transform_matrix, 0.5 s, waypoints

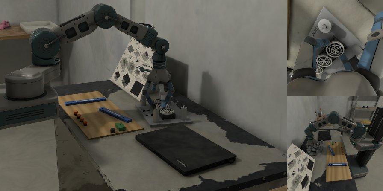R 670 0 50, 0 0 -100, 92 -40 0, 53, tips 0 -36 158, 124 0 138, 0 36 159, -124 0 138. Base. Camera -310 -1392 641, 51 80 -32, 84 -54 1
matrix: 0.399 0.917 0.001 0.670 0.917 -0.399 0.003 0.000 0.003 -0.001 -1.000 0.050; gripper: 0.053; thumb: 0.000 -0.036 0.158; index: 0.124 0.000 0.138; middle: 0.000 0.036 0.159; ring: -0.124 0.000 0.138
base: 0.000 0.000 0.000

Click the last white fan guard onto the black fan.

matrix: 0.399 0.917 0.000 0.669 0.917 -0.399 0.004 0.000 0.004 -0.001 -1.000 0.052; gripper: 0.063; thumb: 0.000 -0.043 0.159; middle: 0.000 0.042 0.159
